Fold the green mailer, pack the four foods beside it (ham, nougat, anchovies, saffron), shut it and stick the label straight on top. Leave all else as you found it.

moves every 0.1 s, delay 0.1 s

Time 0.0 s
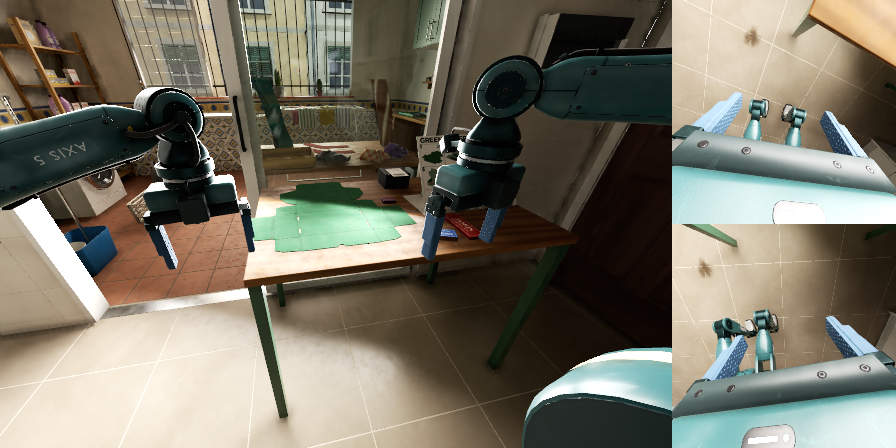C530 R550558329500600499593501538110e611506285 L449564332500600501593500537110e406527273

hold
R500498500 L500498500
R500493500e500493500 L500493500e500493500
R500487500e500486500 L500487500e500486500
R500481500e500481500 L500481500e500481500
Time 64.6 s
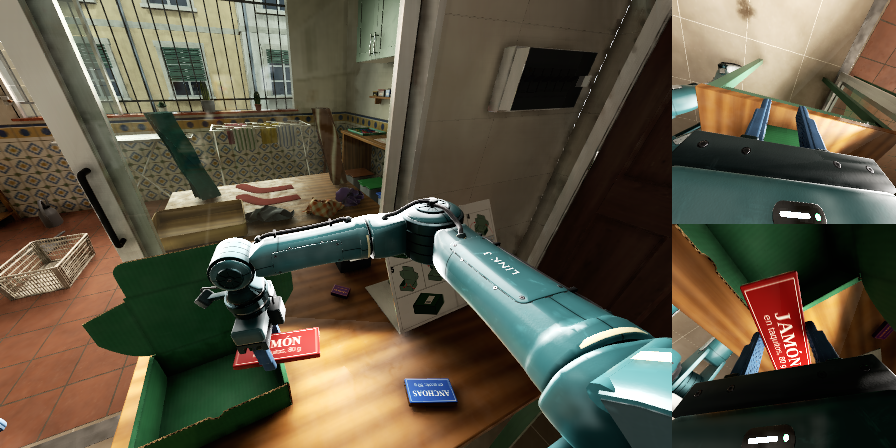C530 R467614320513599502487500599057e534550329 L380610284500600500459500591036e370554210

R444530493503484503500
R462554502499487505500
R482568511496491505500
R495565515494494505500
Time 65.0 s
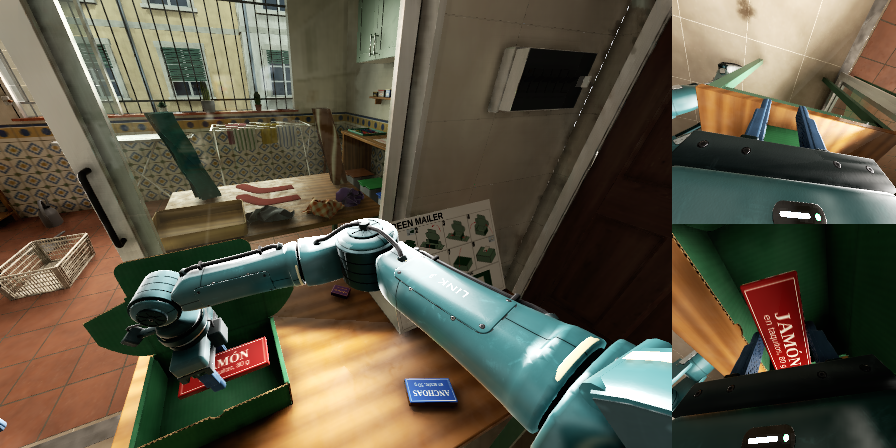C530 R444626316510599508465496593057e512556319 L380610284501600500459500591036e370554210

R501548510
R503530504
R502514501
R501505501500500500500
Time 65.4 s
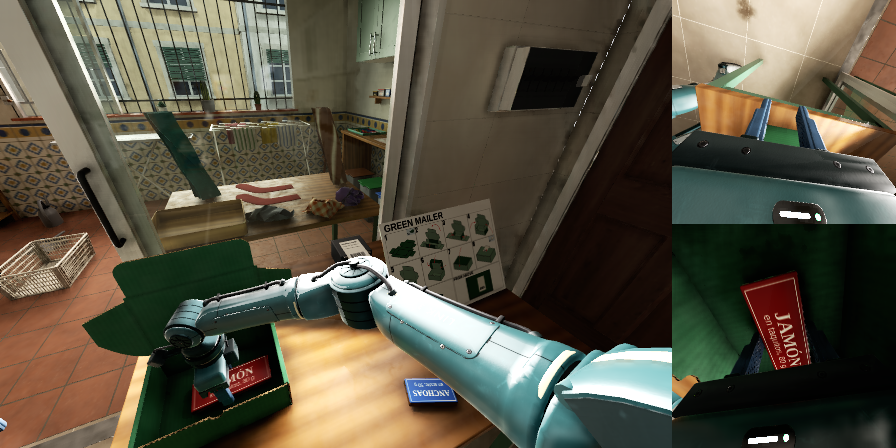C530 R442646319505600503460499592057e512569316 L380610283501600500459501591036e370554209

R501501501
R501501501500500500500
R501501501500500500518
hold
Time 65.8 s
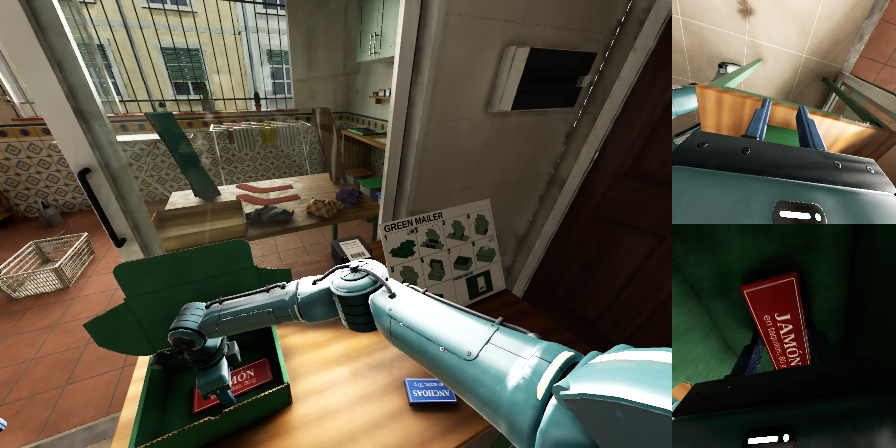C530 R443647319504600502460500592057e512569316 L380610284501600500459500591036e370554210

hold
hold
R501497499501500500500
R504474501504500502500e509482512
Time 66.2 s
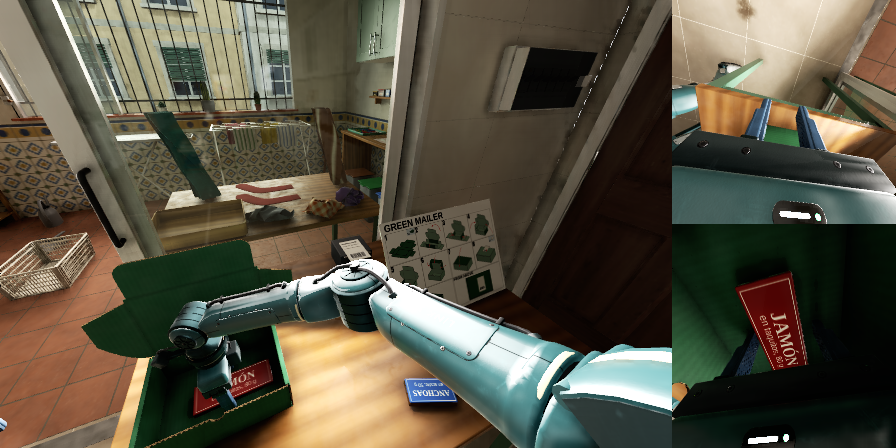C530 R443647320504600502460500592075e512569316 L380610284501600500459500591036e370554210

R511450506508501504500e520467522
R527445512511503505500e538462528
R542453517511506506500e549468527
R553464519506509504500e559473523
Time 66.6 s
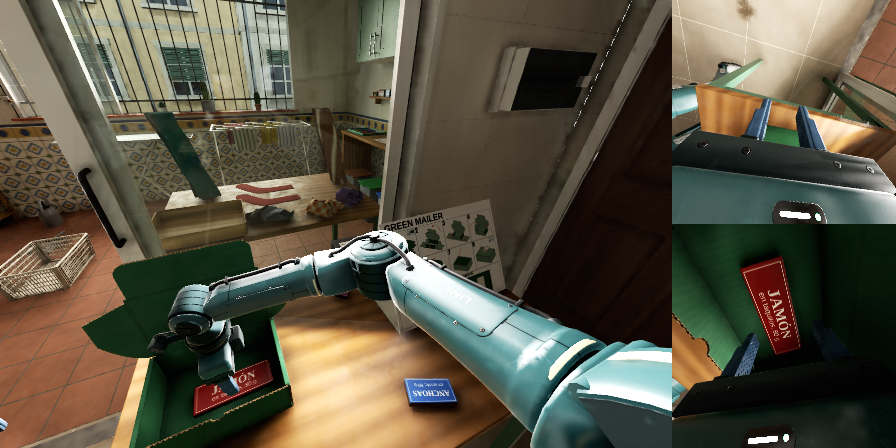C530 R448631322500599513462488592075e521558324 L380610284501600500459501591036e370554210

R558472517500511502508
R562481514496513501500
R564487512495514501500
R566492510493515500500
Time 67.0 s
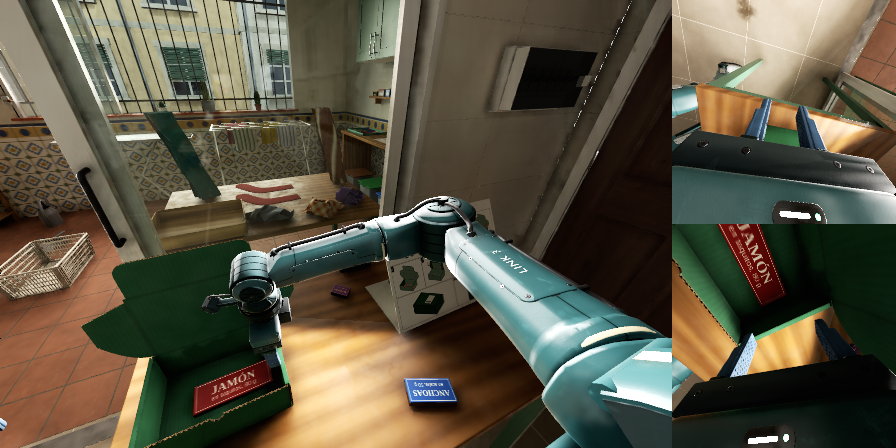C530 R472618329497599517477483596083e546550331 L380609284501600500459501591036e370554210

R566494509493516500500e563494493
R566496507493516501500
R566496506493516501500
R566497506493516501500
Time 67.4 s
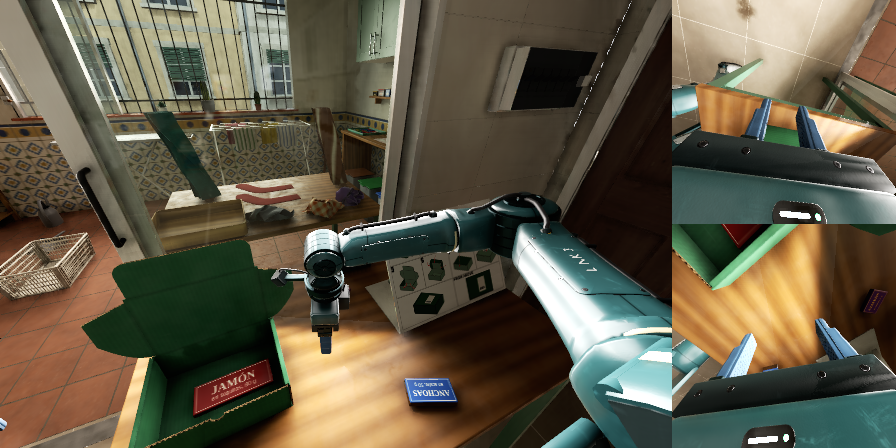C530 R499615333499600508499492600083e574548328 L380609284501600500459500591036e370554209

R560497505494515501500
R538498503497510500500
R514499501499504500500
hold
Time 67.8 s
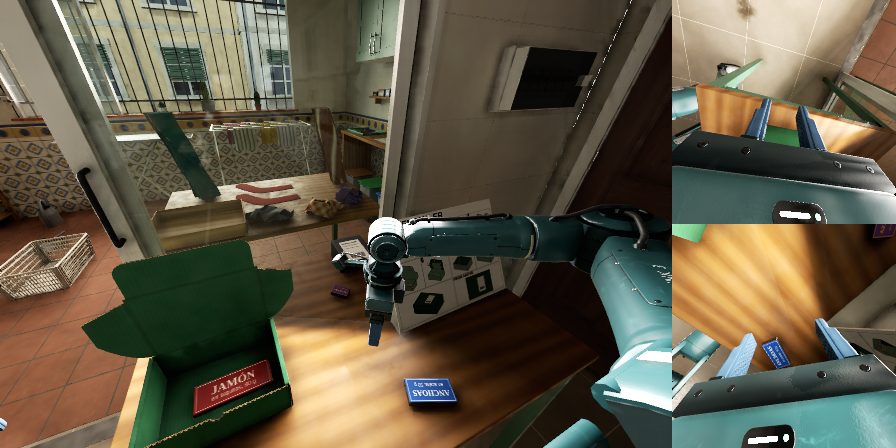C530 R523614336498600501519499598083e596548318 L380609284501600500459500591036e369554210

hold
hold
B499498503
B497495508
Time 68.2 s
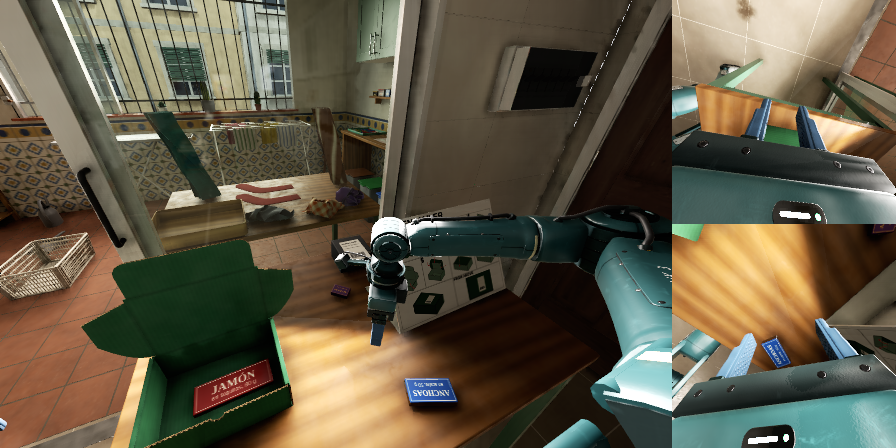C530 R523614336498600501520500598083e597548318 L380609284501600500459500591036e370554210

B495492514
B492489519
B490485524
B489482529
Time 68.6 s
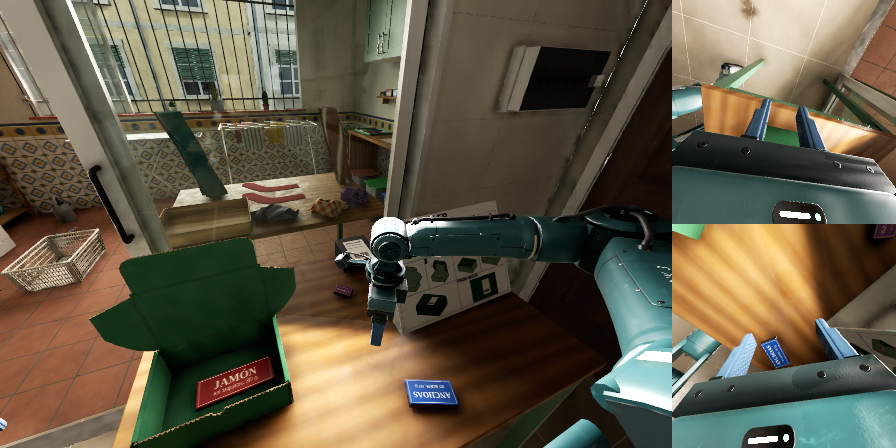C530 R523614336498600501520500598083e597548318 L380610283501600500459501591036e370554209

B487479535
B485476540
B483473545
B482471548
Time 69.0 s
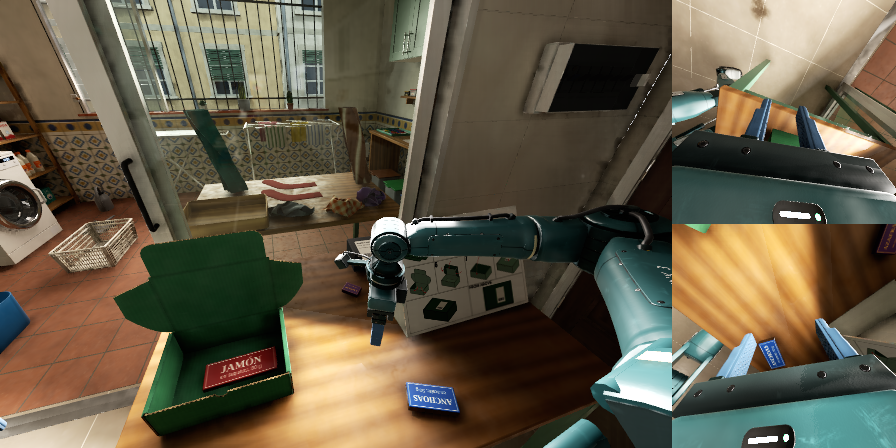C530 R523614336498600501520500598083e597548318 L380610283501600500459501591036e370554209

B481469552
B480466556
B479464559
B478462561
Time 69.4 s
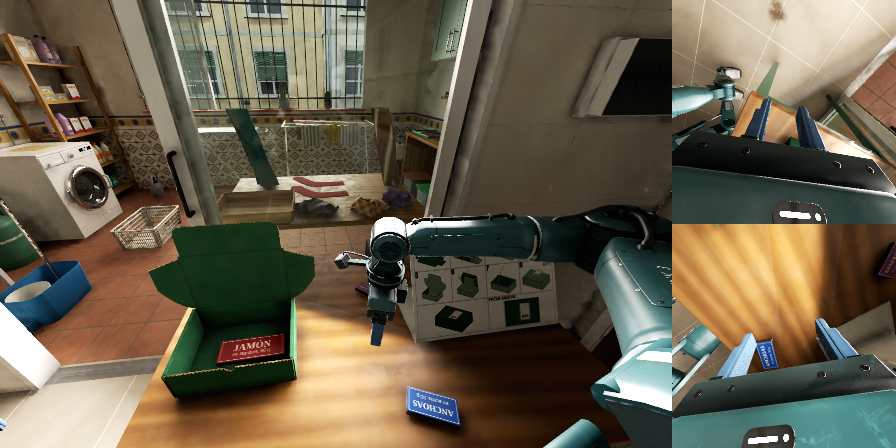C530 R523614336498600501520500598083e597548318 L380610284501600500459500591036e370554210

B477461563
B477460565
B476460567
B476459568
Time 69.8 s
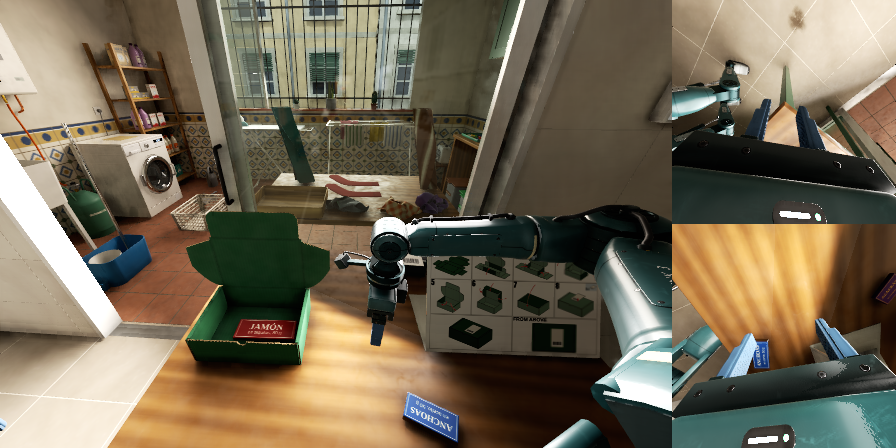C530 R523614336498600501520500598083e597548318 L380609284501600500459500591036e370554210

B476458568
B476458568
B476459567
B476460566
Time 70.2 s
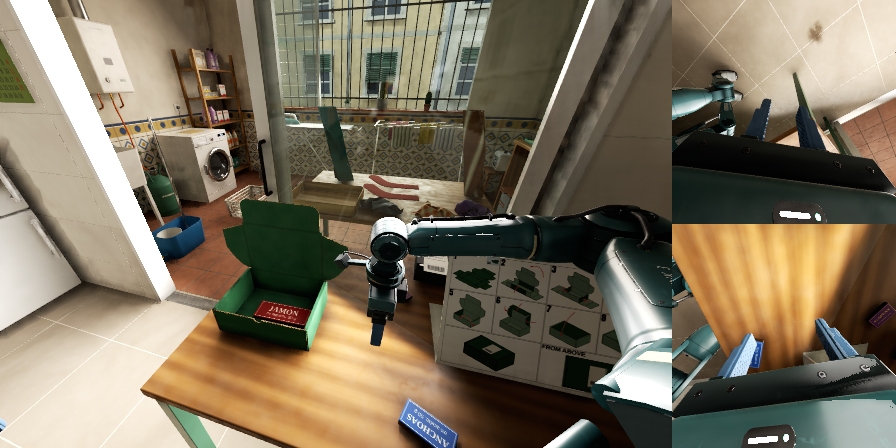C530 R523614336498600501520500598083e596548318 L380609284501600500459500591036e370554209

B477461564
B477462562
B478463560
B479465557
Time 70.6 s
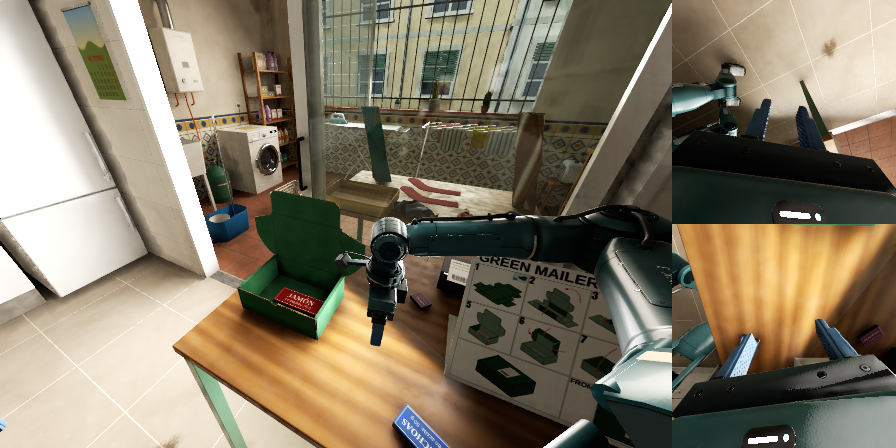C530 R523614336498600501520500598083e597548318 L380609284501600500459500591036e370554209

B481467554
B482470550
B483472546
B484475542
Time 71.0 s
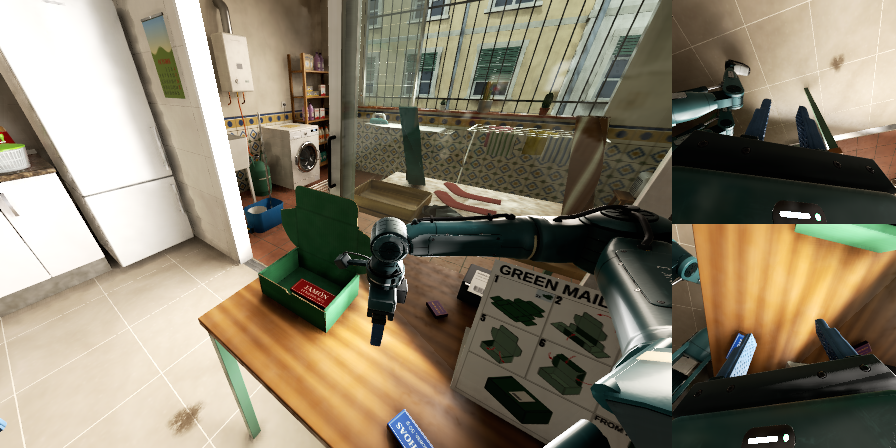C530 R523614336498600501520500598083e596548318 L380609284501600500459500591036e370554209

B486478537
B488481532
B490484527
B492487522
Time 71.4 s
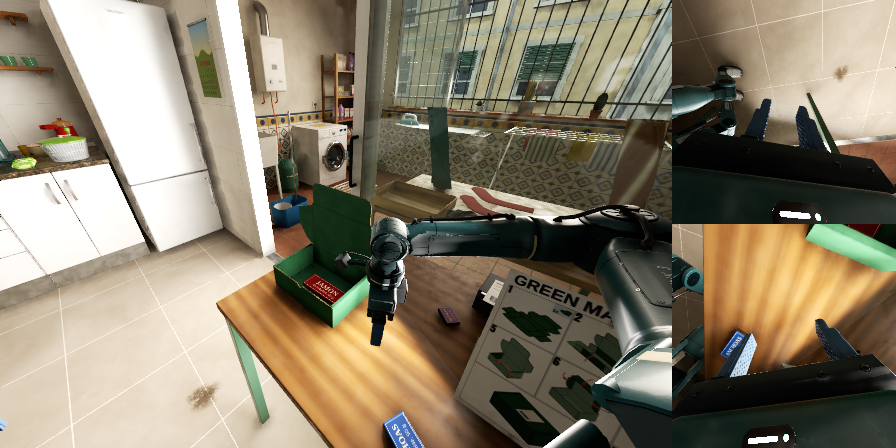C530 R523614336498600501520500598083e596548318 L380609284501600500459500591036e370554210

B494491516
B496494510
B498497505
hold
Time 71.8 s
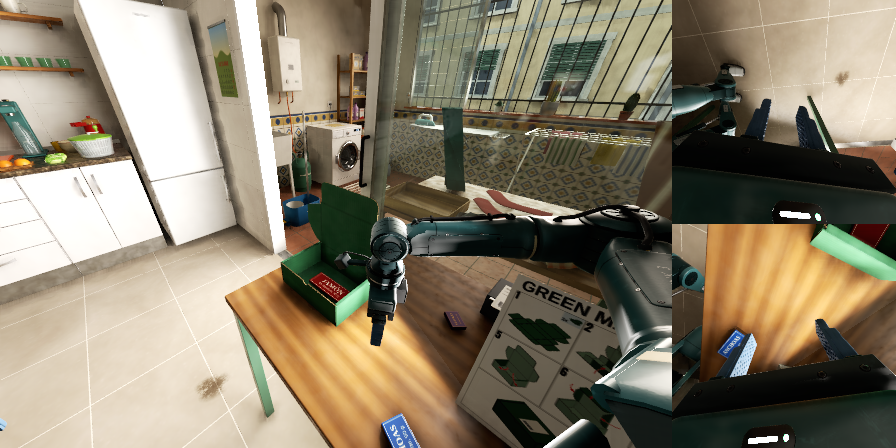C530 R523614336498600501520500598083e596548318 L380609284501600500459500591036e370554210

hold
R527501511496506495500
R554503522492512490500
R567503527490514488500
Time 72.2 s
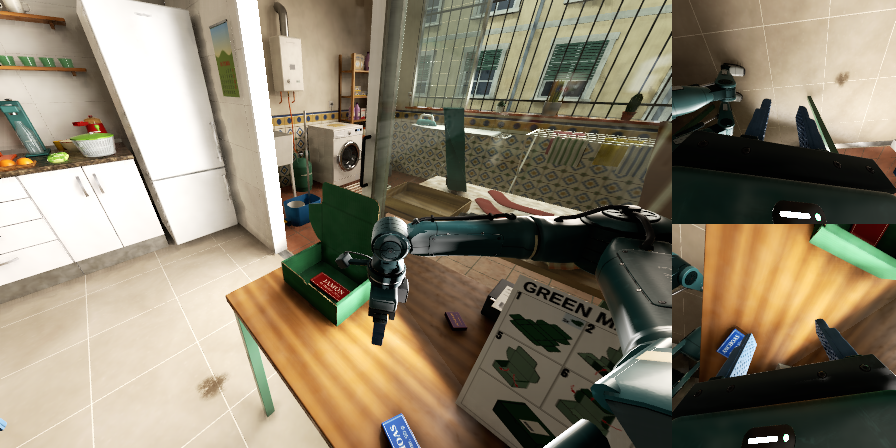C530 R527614337501600499523501597083e598548317 L380610284501600500459501591036e370554210

R566501526489513488500
R565499525488513488500e507496495
R565499523488512488500
R567498521488512489500
